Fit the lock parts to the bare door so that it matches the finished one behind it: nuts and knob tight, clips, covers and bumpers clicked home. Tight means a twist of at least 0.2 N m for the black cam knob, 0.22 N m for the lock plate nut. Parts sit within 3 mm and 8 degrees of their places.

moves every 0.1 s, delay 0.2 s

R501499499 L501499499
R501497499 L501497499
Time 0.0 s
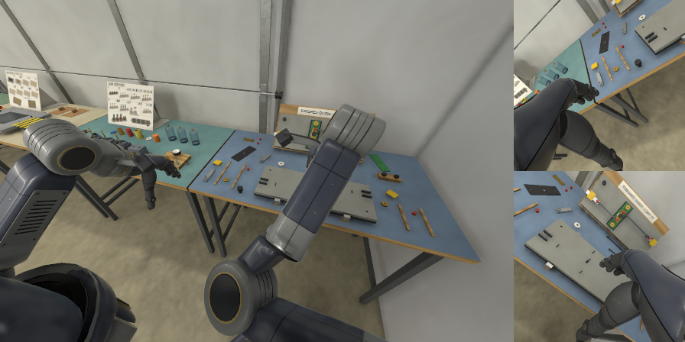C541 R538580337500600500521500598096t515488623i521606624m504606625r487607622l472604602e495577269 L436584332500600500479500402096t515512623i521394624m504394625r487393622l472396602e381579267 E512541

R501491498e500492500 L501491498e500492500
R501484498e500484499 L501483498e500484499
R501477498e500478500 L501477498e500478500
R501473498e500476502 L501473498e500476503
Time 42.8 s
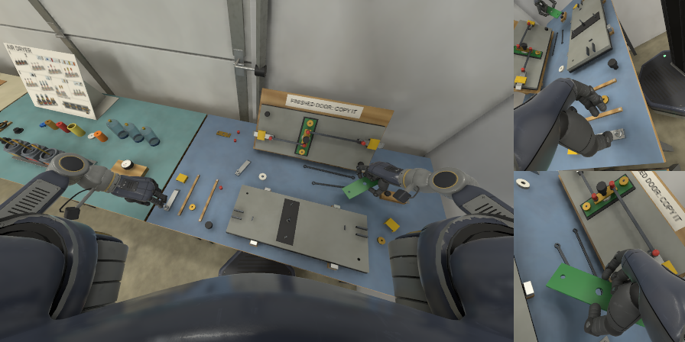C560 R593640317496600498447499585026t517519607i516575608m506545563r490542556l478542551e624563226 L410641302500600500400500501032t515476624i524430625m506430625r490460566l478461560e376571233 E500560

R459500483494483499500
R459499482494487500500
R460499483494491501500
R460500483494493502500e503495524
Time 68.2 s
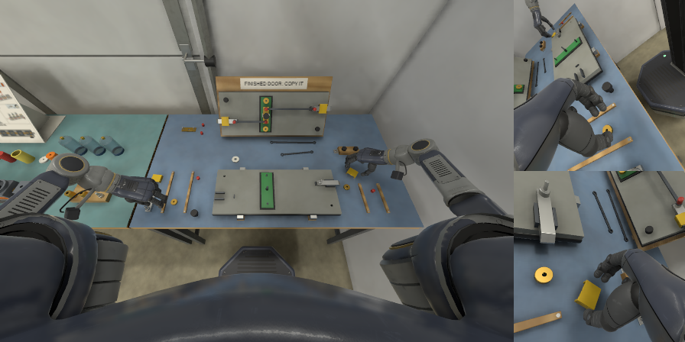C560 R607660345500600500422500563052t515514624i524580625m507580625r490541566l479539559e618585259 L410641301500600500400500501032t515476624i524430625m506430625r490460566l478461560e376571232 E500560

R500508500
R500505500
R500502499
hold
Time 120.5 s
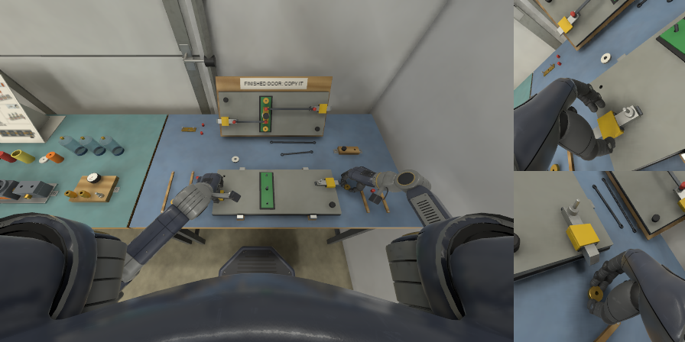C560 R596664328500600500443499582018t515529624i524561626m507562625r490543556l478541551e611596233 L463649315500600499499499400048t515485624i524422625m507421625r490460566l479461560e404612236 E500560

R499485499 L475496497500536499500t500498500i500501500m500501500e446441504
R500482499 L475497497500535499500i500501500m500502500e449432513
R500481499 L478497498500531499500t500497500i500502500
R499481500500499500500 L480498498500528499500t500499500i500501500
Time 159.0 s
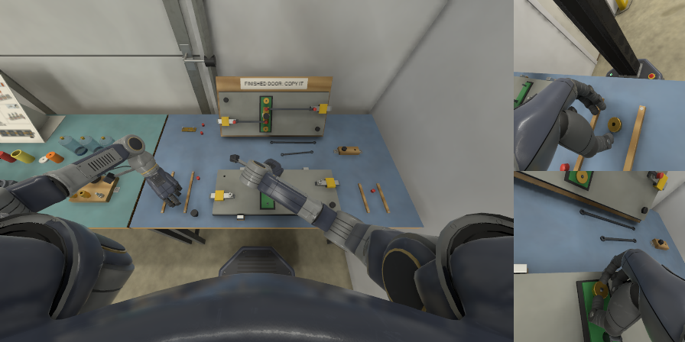C560 R511658336500600500558500581008t516531607i518563608m506545562r490543556l478542551e562620273 L417657313500600500430500571037t515479624i524427625m507427625r490460566l479461560e380573270 E500560

R501499500500475500500t500496499i500502499e515504483
R501500499499465500500t499494499i499505499m500499502r500499501l500499501
R502500499500458500500t500493499i499505499m500499506r500499502e519505470
R501500499500454500500t500496500m500499508r500498506l501498505
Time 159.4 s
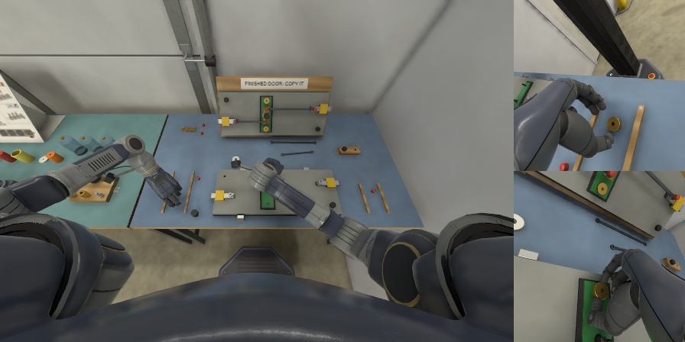C560 R511658337500600500526500597014t516526606i517567608m506545563r490543556l478542551e568622265 L417657312500600500430500571037t515479624i524427625m507427625r490460566l479461560e380573269 E500560

R501499500500451500500t501500500i500501500m500499507r500499504l501499503e533491495
R500499500500449501500m500500506r500497505l501499506
R501501500500450501500r500498503e550468532
R502501500500452500500r500499503l500499504
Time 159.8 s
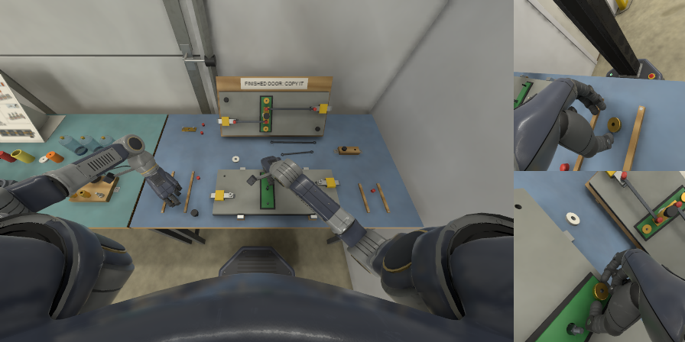C560 R511657337500600500454500589019t516523606i517570608m506543572r490541561l478540555e581619263 L417657313500600500430500571037t515479624i524427625m507427625r490460566l479461560e380573270 E500560

R502500500499454500500m500500501r500500502l500500502
R501499500499455501500
R500499500499455501500r500501502e500475536
R499498500500454501500
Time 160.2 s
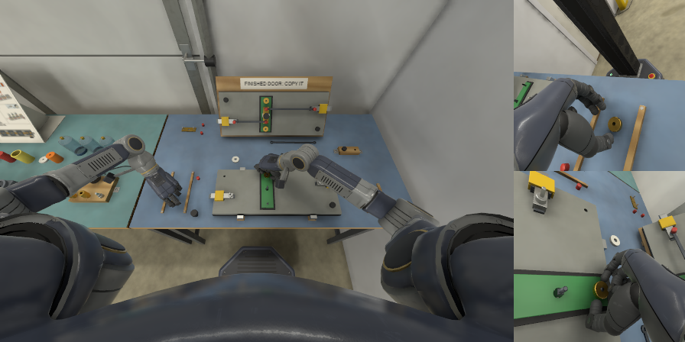C560 R511658337500600500407500537018t517524606i517570608m506543574r490539564l478539559e595602280 L417657312500600500430500571037t515479624i524427625m507427625r490460566l479461560e380573269 E500560

R498498499500451501500
R498499499500448500500
R498499499500446500500
R499500499500445500500e453477541
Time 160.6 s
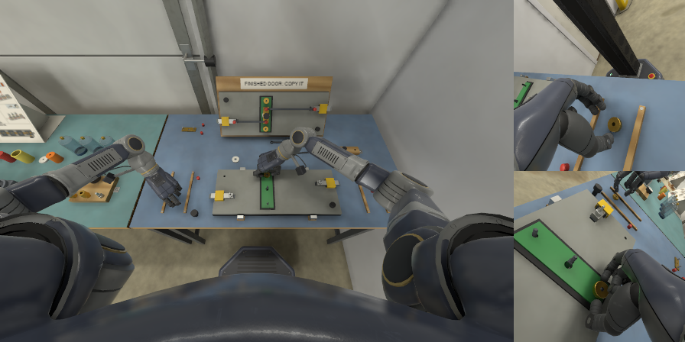C560 R511658337500600500406500465018t517524606i517570608m506543574r490540566l478539559e587595296 L417657312500600500430500571037t515479624i524427625m507427625r490460566l479461560e380573269 E500560

R499500499500455500500
R500499499500477500500
R501499498500493500500
R502499498500499500500
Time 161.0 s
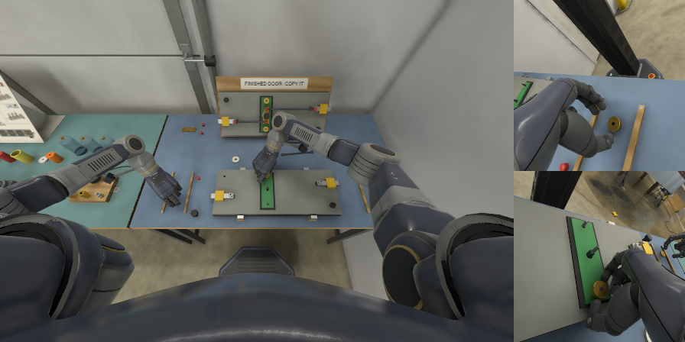C560 R510658337500600500444499417018t517524606i517570608m506543574r490540566l478539559e572588307 L417657312500600500430500571037t515479624i524427625m507427625r490460566l479461560e380573269 E500560

R502500499
R502500500t501505500i501495500
hold
R502500499i501495500
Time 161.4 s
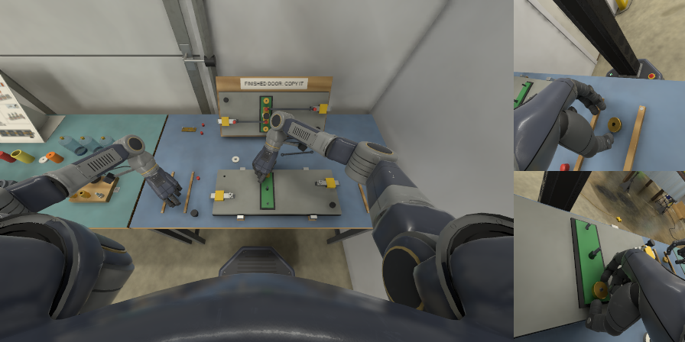C560 R510658337500600499445499416017t517524606i517569608m506543574r490540566l478539559e571588308 L417657312500600500430500571037t515479624i524427625m507427625r490460566l479461560e380573269 E500560

R502500499500501500500i500495500
Rt500501500i499500500
hold
Rt500505497i501492496m500500499r500500499l501500499
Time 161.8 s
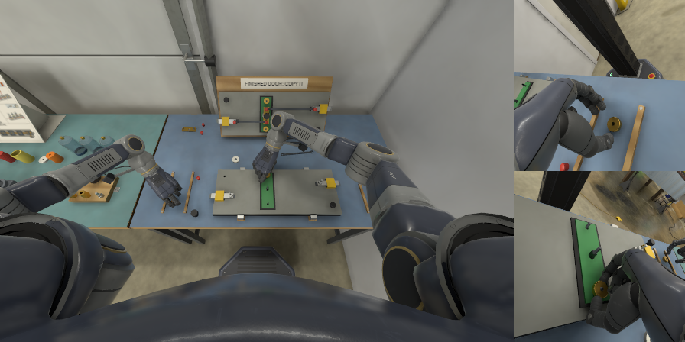C560 R510658337500600499444499417010t518529606i517565608m506543574r490540566l478539559e572588308 L417657312500600500430500571037t515479624i524427625m507427625r490460566l479461560e380573269 E500560

R501499499500501500500t501514493i503482491m500500497r500500497l501500497
R501499499500503500500t502522488i505476485
R502499499501508500500i505478486m500500497r500500497
R502499500501517500500t503523488i505477486m500500497r500500497l501500498
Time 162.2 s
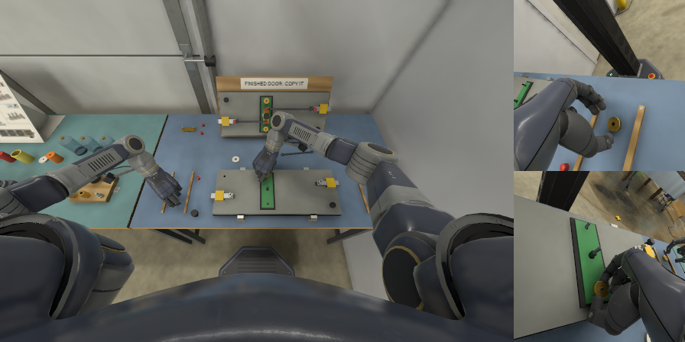C560 R510658337500600499443499418007t517531605i518563607m507543571r490540563l479540557e572589307 L417657312500600500430500571037t515479624i524427625m507427625r490460566l479461560e380573269 E500560

R502499500500528501500i505478487m500500497l501501498e525508485
R502499500500535501500m500500497r500500497l500500498
R502499500500539500500t504522488m500500497r500501497l500500498
R502499500500541500500
